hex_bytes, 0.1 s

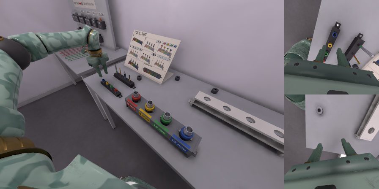R 454 258 -34, 1 100 0, 29 0 96, 62. L -251 343 525, 1 100 0, 55 0 83, 35. Base. Head 23 46. Camera 1311, 0 72 70, 100 0 0

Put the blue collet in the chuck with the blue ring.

8008008008008008006EB87980F867800800800AE8800800800800800
